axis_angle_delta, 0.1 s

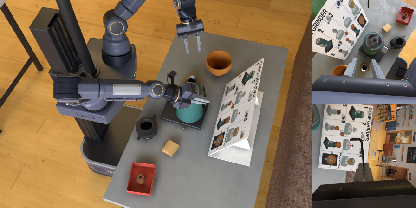R 592 -174 349, 82 29 -50, 47 17 87, 4. L 486 75 354, 22 -34 -91, -91 -41 -7, 40. Base. Camera 714 -918 1503, -22 50 -84, 96 28 -9

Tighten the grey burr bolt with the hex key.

right position: -1.1 2.1 -0.4; rotation: 0.04 0.10 -0.99 4.5; gripper: 0.0
left position: -0.2 2.5 -0.1; rotation: -0.71 -0.25 0.66 5.8
base: 0.0 0.0 0.0
